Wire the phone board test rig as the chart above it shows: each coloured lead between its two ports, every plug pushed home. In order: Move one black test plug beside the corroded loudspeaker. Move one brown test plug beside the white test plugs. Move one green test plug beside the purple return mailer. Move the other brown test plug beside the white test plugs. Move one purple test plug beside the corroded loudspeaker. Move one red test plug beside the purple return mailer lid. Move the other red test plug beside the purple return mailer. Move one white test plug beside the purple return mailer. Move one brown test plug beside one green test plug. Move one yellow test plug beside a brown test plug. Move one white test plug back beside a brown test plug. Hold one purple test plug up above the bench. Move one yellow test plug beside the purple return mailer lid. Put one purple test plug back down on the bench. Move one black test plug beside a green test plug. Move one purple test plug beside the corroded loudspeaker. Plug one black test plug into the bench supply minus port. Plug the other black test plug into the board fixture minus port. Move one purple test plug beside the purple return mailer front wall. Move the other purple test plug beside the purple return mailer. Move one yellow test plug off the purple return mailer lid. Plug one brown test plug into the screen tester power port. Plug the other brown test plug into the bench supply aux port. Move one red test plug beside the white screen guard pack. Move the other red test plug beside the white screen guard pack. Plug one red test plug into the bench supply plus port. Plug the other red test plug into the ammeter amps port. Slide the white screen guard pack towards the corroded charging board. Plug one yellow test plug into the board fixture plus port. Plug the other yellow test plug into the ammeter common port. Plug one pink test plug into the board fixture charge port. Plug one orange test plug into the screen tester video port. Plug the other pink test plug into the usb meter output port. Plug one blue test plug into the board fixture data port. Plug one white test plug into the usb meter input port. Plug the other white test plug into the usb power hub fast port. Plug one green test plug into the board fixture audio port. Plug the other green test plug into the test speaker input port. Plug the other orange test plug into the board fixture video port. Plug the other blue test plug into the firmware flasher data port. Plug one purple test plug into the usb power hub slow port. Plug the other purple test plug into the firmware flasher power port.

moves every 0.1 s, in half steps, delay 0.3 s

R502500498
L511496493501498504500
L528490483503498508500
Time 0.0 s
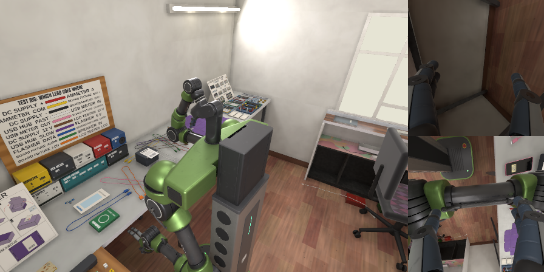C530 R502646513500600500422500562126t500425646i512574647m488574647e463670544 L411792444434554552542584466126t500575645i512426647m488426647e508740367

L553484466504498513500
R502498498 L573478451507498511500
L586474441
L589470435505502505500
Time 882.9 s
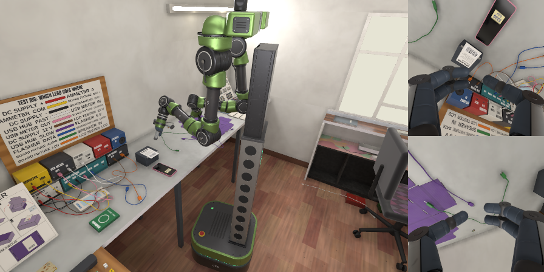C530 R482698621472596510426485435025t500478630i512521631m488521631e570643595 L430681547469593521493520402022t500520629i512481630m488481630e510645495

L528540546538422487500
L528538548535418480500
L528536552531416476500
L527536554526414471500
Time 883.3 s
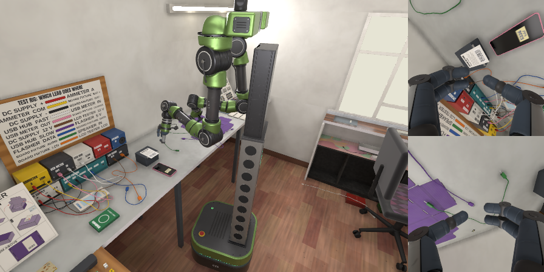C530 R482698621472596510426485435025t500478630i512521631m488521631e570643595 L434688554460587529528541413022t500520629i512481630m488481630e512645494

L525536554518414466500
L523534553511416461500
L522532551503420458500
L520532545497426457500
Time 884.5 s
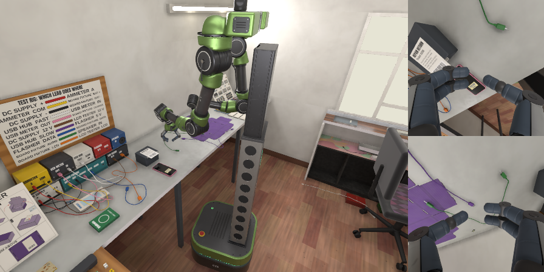C530 R482698621472596510426485435025t500478630i512521631m488521631e570643595 L446706576489599496598511515022t500520629i512481630m488481630e494641513

L517536540500434498500
L519538539500430500500
L519536541500430502500
L521538539501428504500
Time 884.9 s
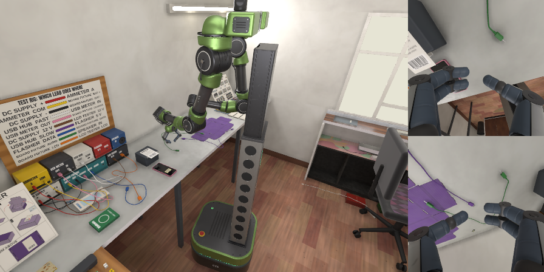C530 R482698621472596510426485435025t500478630i512521631m488521631e570643595 L448712582501599490588504548022t500520629i512481630m488481630e490639517

L521536539501428504500
L521538537503430504500
L519536537504432502500
L518538535504436502500
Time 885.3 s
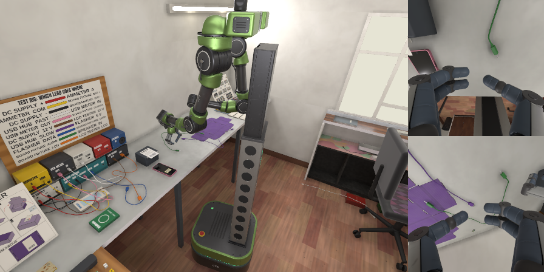C530 R482698621472596510426485435025t500478630i512521631m488521631e570643595 L451718589505599490563505578022t500520629i512481630m488481630e492640517

L516538530504442502500
L515540526504452502500
L514538520504462502500
L509526511502476502500
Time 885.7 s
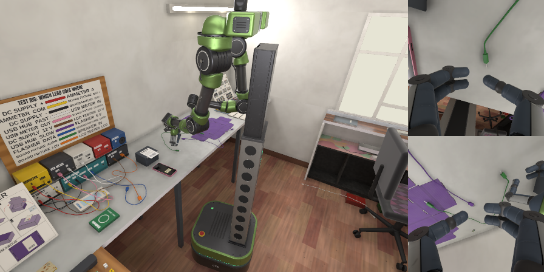C530 R482698621472596510426485435025t500478630i512521631m488521631e570643595 L454723594506600493533505594022t500520629i512481630m488481630e495640516

hold
L502504500
hold
hold
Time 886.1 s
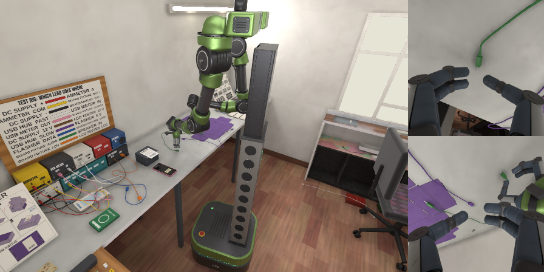C530 R482698621472596510426485435025t500478630i512521631m488521631e570643595 L456730599507600496506504600022t500520629i512481630m488481630e496640518

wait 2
L494512499500508500500
L488526500500516500500
L481542504500524500500
L481550506502524500500
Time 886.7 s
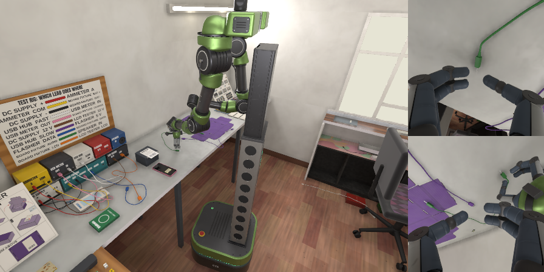C530 R482698621472596510426485435025t500478630i512521631m488521631e570643595 L456731599507600496503504600022t500520629i512481630m488481630e496640518

L485550504502518500500
L492544499
L498534498
L502528496
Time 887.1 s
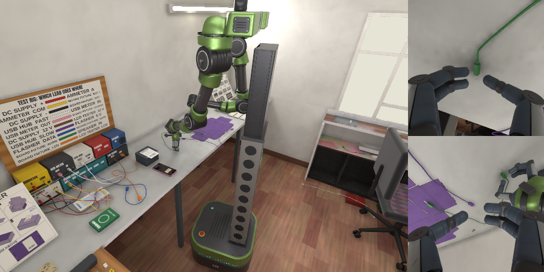C530 R482698621472596510426485435025t500478630i512521631m488521631e570643595 L454737600507600495514504599022t500520629i512481630m488481630e491637524

hold
Lt500501502
Lt500502503
L501510492498500500500t500501502m500501500
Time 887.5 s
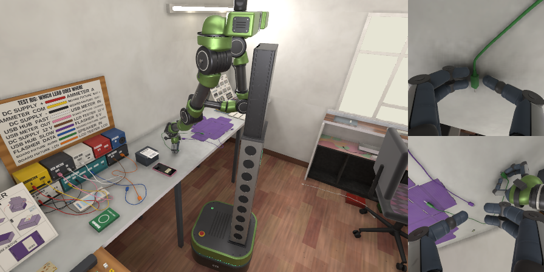C530 R482698621472596510426485435025t500478630i512521631m488521631e570643595 L453743600506600496518503598021t500519628i512481630m488481630e486633530

Lt500499501i500502500m500503499
Lt500498500i500504499m500504498
Lt500496499i500505499m500505498
Lt500495499i500505499m500505498
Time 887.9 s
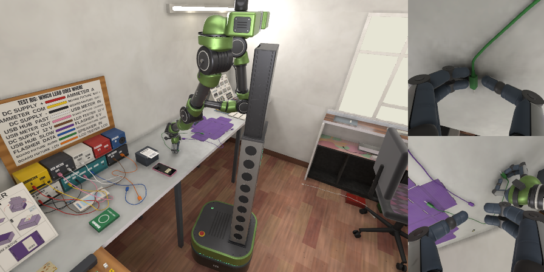C530 R482698621472595510426485435025t500478630i512521631m488521631e570643595 L453743601506600496518503598019t500518627i512481630m488481630e485632531

Lm500504499
Lt500497500i500503500m500503499
Li500503501m500503500
Lt500498501
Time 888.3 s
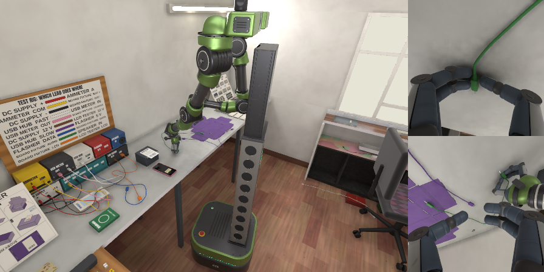C530 R482698621472596510426485435025t500478630i512521631m488521631e570643595 L452744601506600496518503598011t500513625i512486628m488486629e485632532

Li500503501m500503500
Lt500497500m500503499
hold
hold
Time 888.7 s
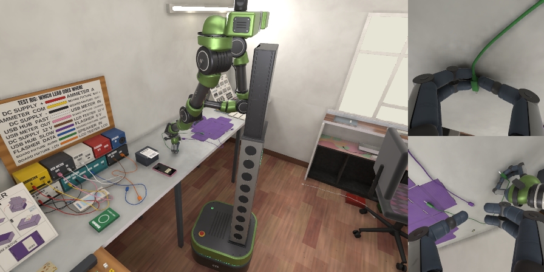C530 R482698621472596510426485435025t500478630i512521631m488521631e570643595 L452744600506600496518503598007t500511625i512488627m488488629e485632532

Lt500498500m500503499
Lt500502502i500499501m500499500
Lt500507504i500496503m500495502
Lt500508505i500494503m500494502
Lt500509505i500493503m500494502
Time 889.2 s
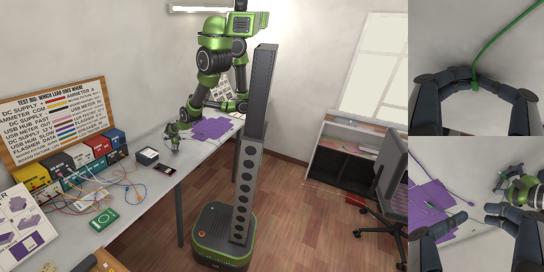C530 R482698621472596510426485435025t500478630i512521631m488521631e570643595 L452744600505600496518503598006t500511625i512488628m488488629e485632532

Lt500510506i500493504m500495502
Lt500511506i500493504m500495502
Lt500512507i500493504
L505506495t500513507
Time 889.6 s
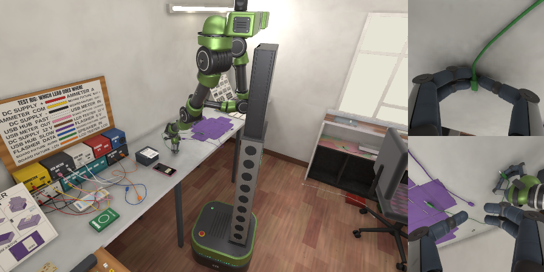C530 R482698621472596510426485435025t500478630i512521631m488521631e570643595 L452744600506600496518503598010t500512625i512486628m488485629e485632532

L505502493i500493503m500497501
L507500493t500513507i500494504m500498501
L507500495t500513506i500495503m500501500
hold
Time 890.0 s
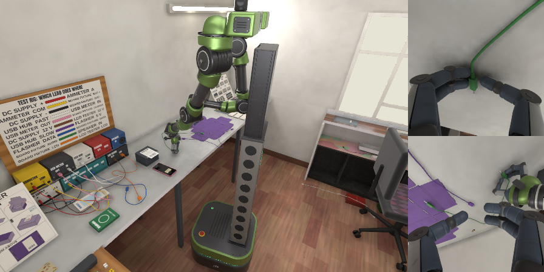C530 R482698621472596510426485435025t500478630i512521631m488521631e570643595 L452743600505600496518503598016t500515627i512483630m488481631e485632531

Lt500510505i500498501m500502499
L507504495498496500500t500500501i500502499
L509504491498490500500t500495498i500506497m500503498
L511508491498488500500t500491496i500508496m500505498
